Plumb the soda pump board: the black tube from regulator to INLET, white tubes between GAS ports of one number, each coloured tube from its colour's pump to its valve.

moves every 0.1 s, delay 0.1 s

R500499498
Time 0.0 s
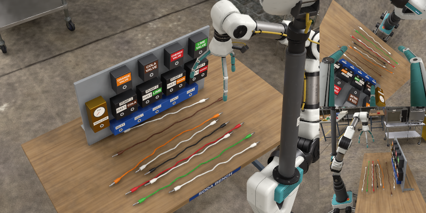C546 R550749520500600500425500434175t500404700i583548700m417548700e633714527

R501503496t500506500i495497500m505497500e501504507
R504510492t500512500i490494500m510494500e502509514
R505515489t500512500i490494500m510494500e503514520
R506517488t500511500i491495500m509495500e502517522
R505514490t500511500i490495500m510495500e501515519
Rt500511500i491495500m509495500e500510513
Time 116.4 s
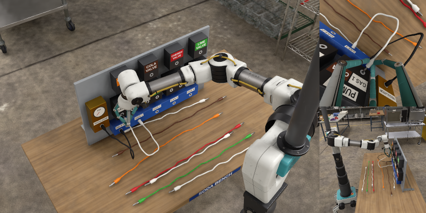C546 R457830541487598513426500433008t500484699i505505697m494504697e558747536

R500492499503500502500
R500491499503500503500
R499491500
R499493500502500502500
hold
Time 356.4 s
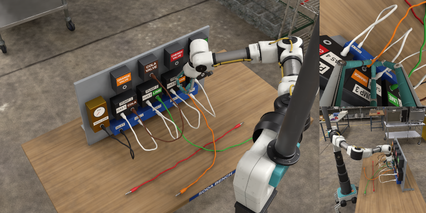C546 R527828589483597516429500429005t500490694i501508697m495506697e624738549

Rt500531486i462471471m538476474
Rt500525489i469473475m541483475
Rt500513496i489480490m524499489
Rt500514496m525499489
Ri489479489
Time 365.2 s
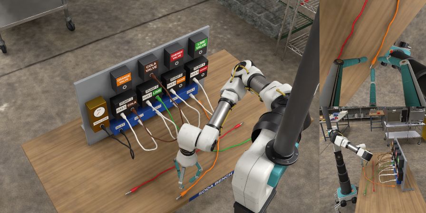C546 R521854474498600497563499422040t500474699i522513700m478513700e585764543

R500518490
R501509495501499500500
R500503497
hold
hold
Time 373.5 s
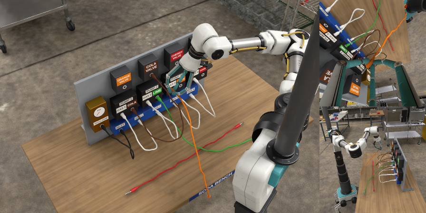C546 R511781539461592496460479411008t500483699i505503697m493503697e629730548

R530561550506520490500e515506495
R528562550505519490500e510509496
R526563550504517491500t501531487i492481493e503509498
R523563550504516492500
R520562551503514492500
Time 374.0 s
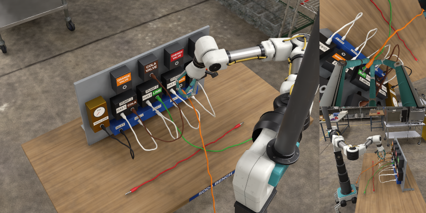C546 R524806560474596511435491424008t500483699i505503697m493503697e634734546

R514556549503512494500
R508548545502509495500
R501537538502506497500
R497526530
R496517520
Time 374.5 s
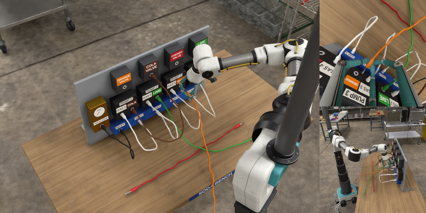C546 R530828579484597516424499435008t500483699i505504697m493503697e630739547

hold
hold
R499499500
hold
hold
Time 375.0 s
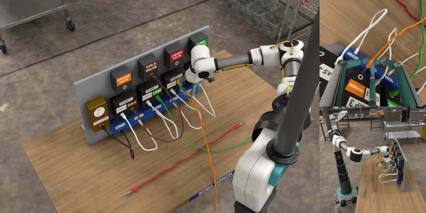C546 R530832584485597517423500436008t500483699i505504697m493503697e627741548

hold
hold
hold
hold
hold
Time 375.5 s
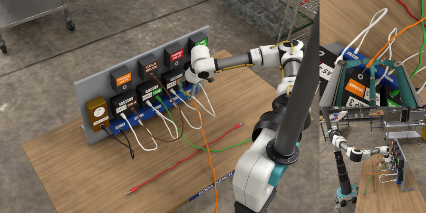C546 R529832584485597517423500436008t500483699i505504697m493503697e627741548

hold
R500497499500500499500
R499494500498498498500
R497491502496496496500
R496492503
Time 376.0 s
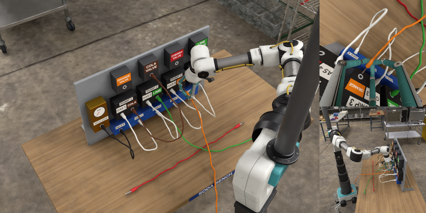C546 R529832585486598517424500436008t500483699i505504697m493503697e626741548

R495494504
R495497504
R496497505
R496498504
R497497503
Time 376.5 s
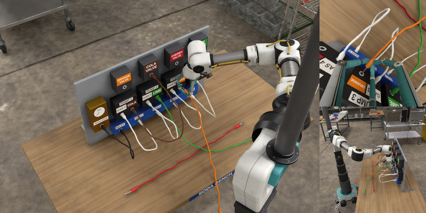C546 R528830586488598513426500433008t500483699i505504697m493503697e622741549

R498496502501500501500
R499494500502500502500
R500493499503500502500
R500492499503500503500i493481494m507481493
R500491499503500503500
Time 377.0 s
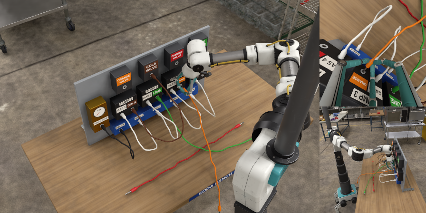C546 R527829588487598514426500433008t500483699i505504697m493503698e623741549

R500491500503500503500
R500492500
hold
hold
hold
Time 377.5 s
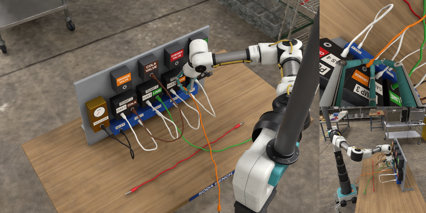C546 R527827588484597517426500433008t500483699i505504697m493503697e625741548

R499499499
R499501500t500549474i479473484m521474484
R498501501t500554469i473469479m528471479
R497500503t500548474i473467478m528469479
R495499505t500545476i473466478m527469480
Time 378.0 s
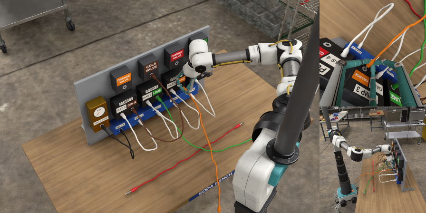C546 R527828589484597517425500433007t500485698i504505697m494504697e625741548

R494498507i474466478m526469480
R493498508
R494498507t500546476i475465478m524469481
R496497505
hold
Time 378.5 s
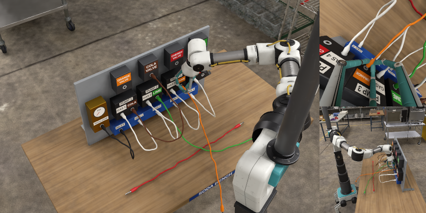C546 R525828590485597517425500433006t500484698i505505697m495504697e622742549

hold
Ri474466478m522468481
hold
hold
hold
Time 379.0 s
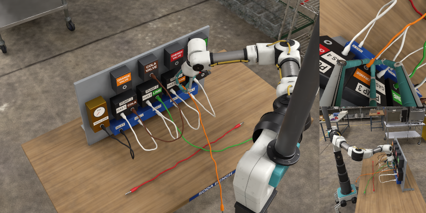C546 R525828591484597517425500433006t500484698i505505697m495504697e622742549

hold
hold
hold
hold
hold
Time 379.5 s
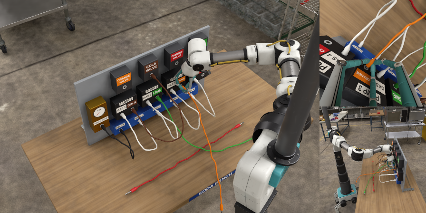C546 R525828591484597517425500433006t500484698i505505697m495504697e622742549

hold
R499498501t500538482i475475483m520477486
R501498499501500501500t500515495i491489495m507490496
R502498497504500503500t500499500i501500500m499500500
R503499496507501506500t500499500i501500500m499500500
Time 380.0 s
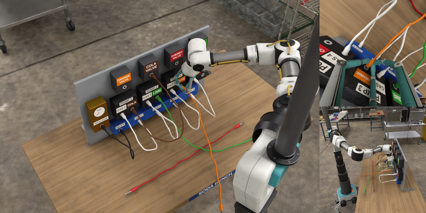C546 R525828591484597517425500433007t500484698i505505697m495504697e623742549

R505500494512502511500t500499500i501500500m499500500
R507501492516503515500
R508501491519504517500
R508501489521504518500
R508502489521503518500t500501499i500498499
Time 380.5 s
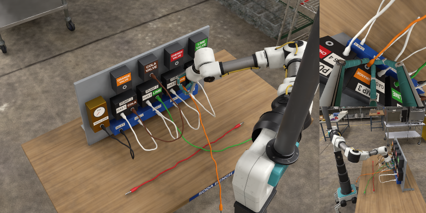C546 R526828591472590534423500436012t500482698i507507698m493506697e633741546

R508503489520502518500t500503500i500497499m501497499
R507504489520502518500t500504500
R507505490520503517500i499497500
R507506490521503517500
R507507491522503518500i499496500m502498499e502515496
